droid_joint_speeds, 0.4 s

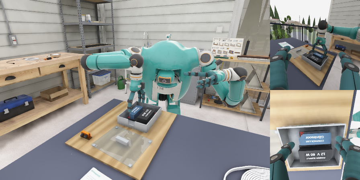R joints 94 72 -56 125 -86 96 99, 417 -190 78, 0 -1 -100, -92 40 0, 111, tips 0 -65 145, 12 63 147, -12 63 147. L joints 41 36 13 132 -79 68 -114, 413 86 231, 19 -98 -7, -98 -20 5, 126, tips 0 75 145, 12 -74 147, -12 -74 147. Torso joints 385. Camera 1139 -125 454, -92 -9 -37, -9 100 0

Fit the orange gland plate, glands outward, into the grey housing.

[-0.02, 0.12, 0.04, 0.08, -0.14, -0.05, -0.04, 0.25, 0.000, 0.031, 0.000, 0.000, -0.031, 0.000, 0.000, -0.030, 0.000, 0.00, 0.00, 0.00, 0.00, 0.00, 0.00, 0.00, 0.00, 0.000, 0.000, 0.000, 0.000, 0.000, 0.000, 0.000, 0.000, 0.000, 0.000]
